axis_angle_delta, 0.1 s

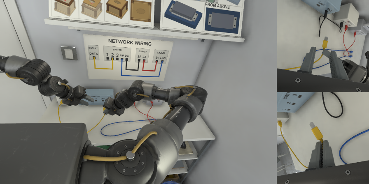R 523 -167 99, 36 52 -78, -8 -81 -58, 3. L 525 -79 175, 40 -56 -73, 1 -79 61, 31. Base. Camera -46 -238 654, 81 -15 -57, -11 -99 11

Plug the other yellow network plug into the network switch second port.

right position: -1.8 2.5 1.8; rotation: 0.96 -0.13 0.26 13.7; gripper: 0.0
left position: 0.1 -1.9 -2.0; rotation: -0.15 -0.99 0.08 0.5
base: 0.0 0.0 0.0
